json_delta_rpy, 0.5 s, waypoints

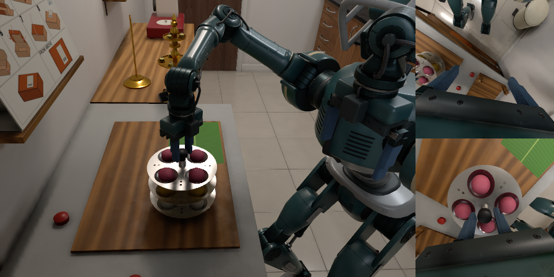R 494 -173 201, 1 0 -100, -91 -42 -1, 39. L 309 170 391, 0 0 -100, 0 100 0, 110. Base. Camera 740 453 729, -37 -72 -58, -90 44 3

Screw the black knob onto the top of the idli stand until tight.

{"right": {"position": {"x": 0.9, "y": -0.1, "z": 2.4}, "rotation": {"roll": 0.0, "pitch": 0.1, "yaw": 63.9}}, "left": {"position": {"x": 0.0, "y": -0.1, "z": -0.2}}, "base": {"forward": -0.1, "left": 0.0, "turn_left": 0.0}}
